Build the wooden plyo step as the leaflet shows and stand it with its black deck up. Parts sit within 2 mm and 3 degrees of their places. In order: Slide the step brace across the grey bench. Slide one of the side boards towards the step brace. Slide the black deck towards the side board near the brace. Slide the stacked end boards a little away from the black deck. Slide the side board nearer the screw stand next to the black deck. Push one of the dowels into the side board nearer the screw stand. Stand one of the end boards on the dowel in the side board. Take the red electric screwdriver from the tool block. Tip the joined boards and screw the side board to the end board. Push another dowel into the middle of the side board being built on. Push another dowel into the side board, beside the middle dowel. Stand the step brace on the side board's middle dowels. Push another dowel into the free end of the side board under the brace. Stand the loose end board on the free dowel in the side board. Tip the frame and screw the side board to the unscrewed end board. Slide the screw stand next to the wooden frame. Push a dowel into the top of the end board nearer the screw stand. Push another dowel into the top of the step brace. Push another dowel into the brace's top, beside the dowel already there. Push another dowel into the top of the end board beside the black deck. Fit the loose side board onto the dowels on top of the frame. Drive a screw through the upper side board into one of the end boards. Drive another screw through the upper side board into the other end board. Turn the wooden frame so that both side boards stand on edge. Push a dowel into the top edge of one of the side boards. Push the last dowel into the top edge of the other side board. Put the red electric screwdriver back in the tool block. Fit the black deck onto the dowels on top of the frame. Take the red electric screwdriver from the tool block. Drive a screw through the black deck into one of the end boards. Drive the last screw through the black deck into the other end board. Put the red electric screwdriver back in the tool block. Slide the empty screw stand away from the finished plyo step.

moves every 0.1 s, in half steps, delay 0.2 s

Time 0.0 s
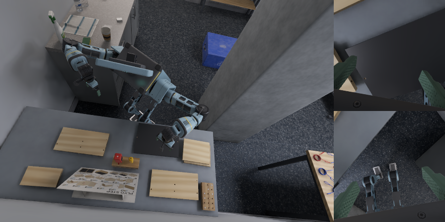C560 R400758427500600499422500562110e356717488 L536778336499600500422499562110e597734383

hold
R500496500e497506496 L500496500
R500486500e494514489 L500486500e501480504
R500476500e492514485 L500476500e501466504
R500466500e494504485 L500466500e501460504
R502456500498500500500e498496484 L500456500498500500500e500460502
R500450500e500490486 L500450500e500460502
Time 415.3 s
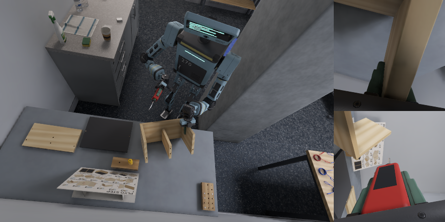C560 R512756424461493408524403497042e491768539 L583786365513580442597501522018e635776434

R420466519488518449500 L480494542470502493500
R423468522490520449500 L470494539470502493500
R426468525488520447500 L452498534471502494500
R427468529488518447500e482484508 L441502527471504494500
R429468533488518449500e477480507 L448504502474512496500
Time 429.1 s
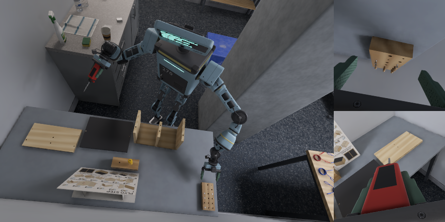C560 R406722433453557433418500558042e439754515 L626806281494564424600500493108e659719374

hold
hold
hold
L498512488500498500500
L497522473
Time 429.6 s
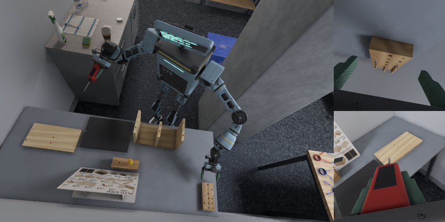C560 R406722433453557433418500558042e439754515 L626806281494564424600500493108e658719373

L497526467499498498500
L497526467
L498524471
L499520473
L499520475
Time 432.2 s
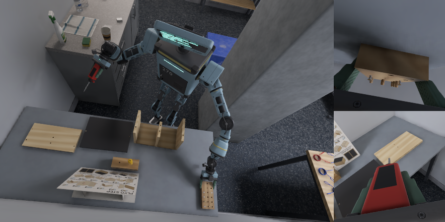C560 R406722433453557433418500558042e439754515 L624818271496564423600500495090e645731368

L489502581
L489502581
L489502581
L487502583
L488504585
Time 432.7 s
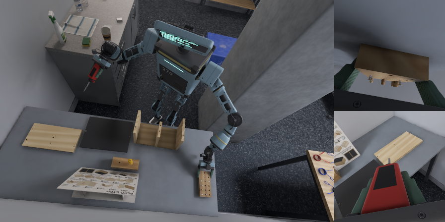C560 R406722433453557433418500558042e439754515 L621818289496564423600500495090e656726373

L487504583
L487504583
L487504583
L488504585
L487504583
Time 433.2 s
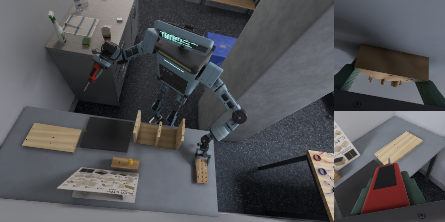C560 R406722433453557433418500558042e439754515 L617818314496563423600500495090e664723379

L487504583502502499500
L489504581
L490504578
L490504572
L491504558
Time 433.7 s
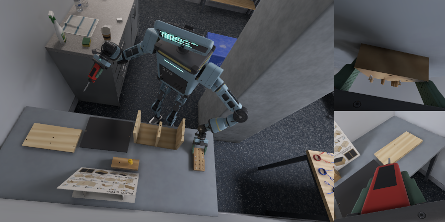C560 R406722433453557433418500558042e439754515 L614818337495563423600500494090e666724381

L493506545
L496506529
L499506515
hold
hold
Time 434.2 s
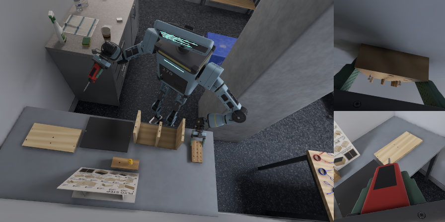C560 R406722433453557433418500558042e439754515 L612818349495563423600500494090e666726382

L500502500502500499516
L499496498500500500500
L499478498
L499460498500498500500
L502452495505492502500
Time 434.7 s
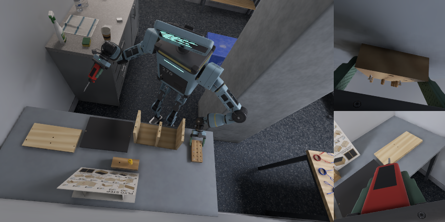C560 R406722433453557433418500558042e439754515 L612817350495563423600501494106e666726382

L506452492509484507500
L507460491512478510500
L509470488513474512500
L509474488515474512500
L507474489515474512500
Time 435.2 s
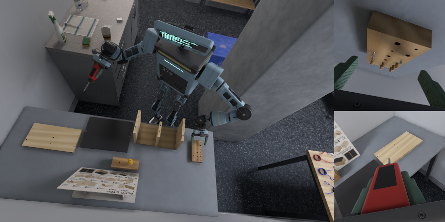C560 R406722433453557433418500558042e439754515 L613805348501569427599506508106e670715384

L506476492512476510500
L504482494510480509500
L502490495
hold
L502500499500500500500
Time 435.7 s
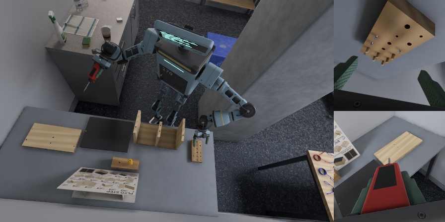C560 R406722433453557433418500558042e439754515 L614799345509577437594514530106e672711385

hold
L500500500502498499460
L503500497506488504460
L506500492512476510460
L508498487519464517460
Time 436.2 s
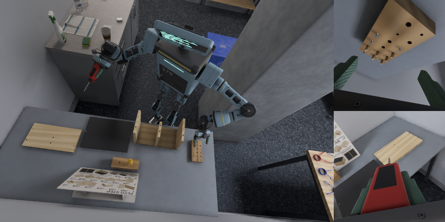C560 R406722433453557433418500558042e439754515 L614798345510578438594514532097e672711384

L511498483522456520460
L511496483525454521460
L509496484525452521500
L507496485525452521500
L507498485527452522500
